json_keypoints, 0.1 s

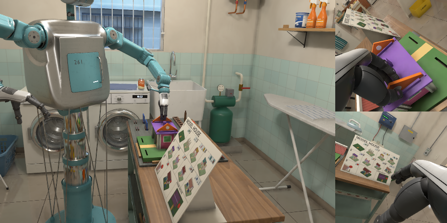R 337 -431 1130, 16 36 -92, 88 38 30, 96, tips 15 -12 123, 21 106 124, 4 106 125. L 374 322 965, -4 2 -100, -72 69 4, 16, tips 15 -30 124, 24 -61 126, 6 -61 125. Base. Camera 1279 -980 1450, -53 80 -27, 83 56 4
{"right": {"points": [318.3, -474.7, 1240.3, 286.2, -453.1, 1112.7, 387.7, -409.0, 1147.4], "thumb": [15.0, -12.0, 123.1], "index": [21.2, 105.6, 124.2], "middle": [4.1, 106.3, 125.3]}, "left": {"points": [378.0, 320.0, 1085.1, 360.7, 334.1, 965.9, 386.6, 309.4, 964.5], "thumb": [15.1, -30.3, 124.3], "index": [23.9, -61.5, 125.6], "middle": [6.4, -60.9, 125.0]}, "base": [0.0, 0.0, 0.000]}

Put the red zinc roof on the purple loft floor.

{"left": {"points": [378.0, 320.0, 1087.1, 359.8, 334.9, 967.9, 387.5, 308.6, 966.5], "thumb": [15.3, -30.2, 124.2], "index": [23.9, -64.0, 125.7], "middle": [6.4, -63.9, 125.0]}, "base": [-0.1, -0.2, 0.000]}
